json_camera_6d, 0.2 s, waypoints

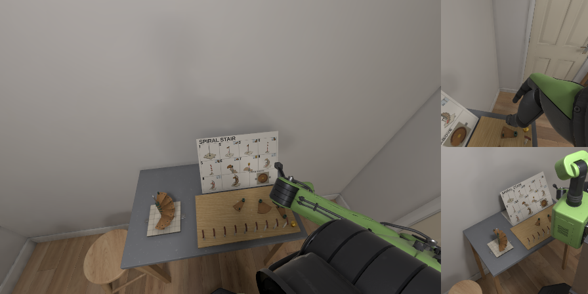R 285 163 693, 0 26 97, 100 0 0, 18, tips 15 24 125, 15 70 126, 6 43 74, -10 40 66. Base. Head -29 46. Camera 862, 0 -70 -72
{"arm": {"position": [0.285, 0.163, 0.693], "rotation": [-0.004, -0.966, 0.258, 1.000, -0.004, -0.002], "gripper": 0.018, "thumb": [0.015, 0.024, 0.125], "index": [0.015, 0.070, 0.126], "middle": [0.006, 0.043, 0.074], "ring": [-0.010, 0.040, 0.066]}, "base": [0.000, 0.000, 0.000], "head": [-0.499, 0.801]}

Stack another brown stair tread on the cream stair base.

{"arm": {"position": [0.285, 0.164, 0.701], "rotation": [-0.042, -0.964, 0.262, 0.999, -0.035, 0.028], "gripper": 0.017, "thumb": [0.015, 0.024, 0.125], "index": [0.015, 0.069, 0.126], "middle": [0.006, 0.043, 0.074], "ring": [-0.010, 0.040, 0.066]}, "base": [0.000, 0.000, 0.000], "head": [-0.498, 0.801]}
